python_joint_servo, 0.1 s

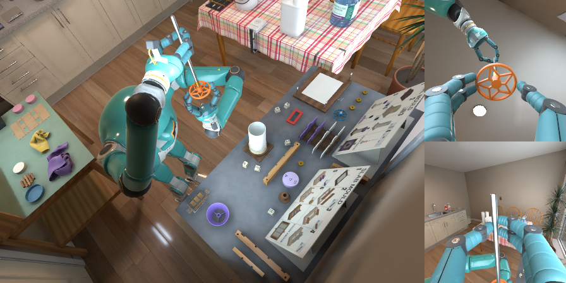R joints 138 49 -31 61 139 -67 70, 405 27 790, -15 99 1, 99 15 1, 2, tips 0 -10 144, 12 9 146, -12 9 146. L joints 104 45 -73 115 88 91 -143, 404 36 565, 0 0 100, 64 77 0, 69, tips 0 46 146, 12 -41 147, -12 -40 147. Torso joints 405. Base. Camera 776 -408 1173, -35 39 -85, 90 40 -18
right.servo_j([2.405, 0.847, -0.544, 1.068, 2.432, -1.178, 1.216])
right.gripper.move(0.002)
right.move_thumb(0.000, -0.010, 0.144)
right.move_index(0.012, 0.009, 0.146)
right.move_middle(-0.012, 0.009, 0.146)
left.servo_j([1.815, 0.794, -1.269, 2.015, 1.529, 1.583, -2.490])
left.gripper.move(0.069)
left.move_thumb(0.000, 0.046, 0.146)
left.move_index(0.012, -0.041, 0.147)
left.move_middle(-0.012, -0.040, 0.147)
torso.move(0.405)
base.move(0.000, 0.000, 0.000)

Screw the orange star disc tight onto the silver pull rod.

right.servo_j([2.409, 0.847, -0.545, 1.066, 2.431, -1.179, 1.217])
right.gripper.move(0.000)
right.move_thumb(0.000, 0.018, 0.128)
right.move_index(0.012, -0.015, 0.132)
right.move_middle(-0.012, -0.016, 0.132)
left.servo_j([1.815, 0.794, -1.267, 2.014, 1.528, 1.582, -2.873])
left.gripper.move(0.067)
left.move_thumb(0.000, 0.045, 0.146)
left.move_index(0.012, -0.040, 0.147)
left.move_middle(-0.012, -0.039, 0.147)
torso.move(0.404)
